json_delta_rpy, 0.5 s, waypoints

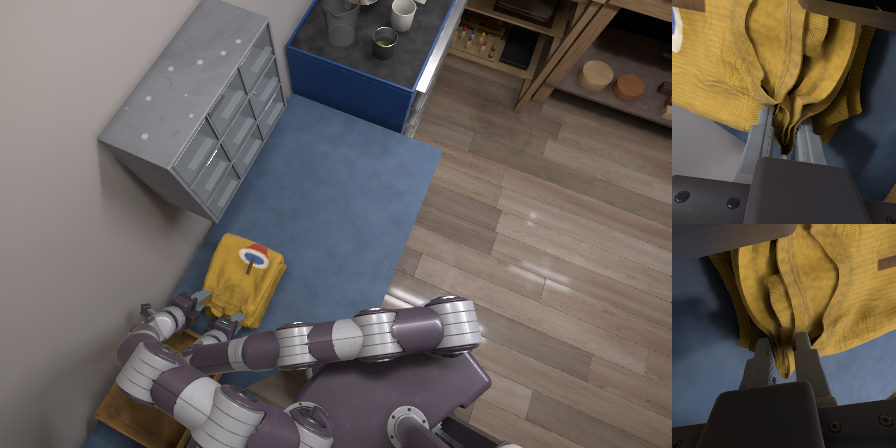R 392 218 848, 28 -42 -86, 42 -75 51, 22. L 509 267 844, 25 -53 -81, -41 70 -58, 21. Base. Camera 156 39 1957, 27 -19 -94, -58 -81 0

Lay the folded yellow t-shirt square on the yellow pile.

{"right": {"position": {"x": -10.5, "y": 18.1, "z": 25.2}, "rotation": {"roll": 6.6, "pitch": 3.6, "yaw": 0.3}, "grip": 0.31}, "left": {"position": {"x": -11.1, "y": 18.9, "z": 25.1}, "rotation": {"roll": 6.6, "pitch": 3.5, "yaw": 0.3}, "grip": 0.30}, "base": {"forward": 0.0, "left": 0.2, "turn_left": 0.0}}
